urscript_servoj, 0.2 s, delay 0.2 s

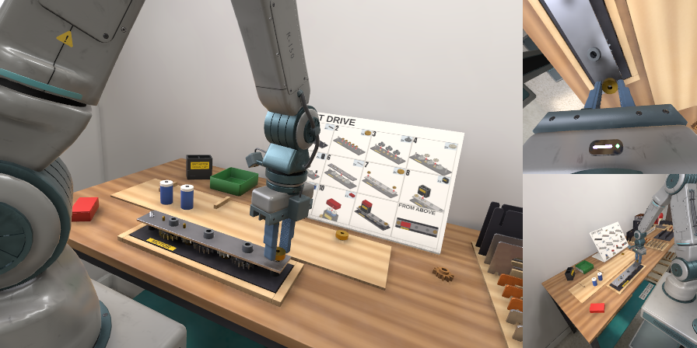R joints 36 20 13 132 -10 29 -85, 393 -152 916, 0 -1 -100, 94 -34 0, 29. Torso joints 533. Base. Camera -69 -311 1220, 87 38 -32, 43 -90 9
servoj([0.6293, 0.3516, 0.2283, 2.2961, -0.1709, 0.5049, -1.4844])
rq_move(188)
set_torso([0.533])
set_base([0.000, 0.000, 0.0000])

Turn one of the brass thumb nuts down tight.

servoj([0.4314, 0.3390, 0.0056, 2.3003, -0.0170, 0.4954, -0.7388])
rq_move(211)
set_base([0.000, 0.000, -0.0002])
